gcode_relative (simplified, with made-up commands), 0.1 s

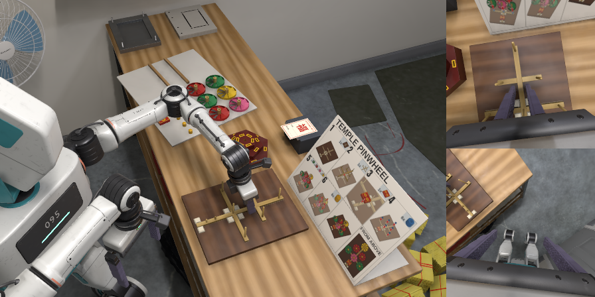R 372 32 236, 0 0 -100, 0 -100 0, 128. L 497 425 34, 13 15 -98, 74 -67 0, 28. Base. Camera 782 -336 1160, -31 62 -73, 90 44 0

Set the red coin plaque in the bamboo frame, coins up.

T2 G91 G1 X0.0 Y0.3 Z19.8
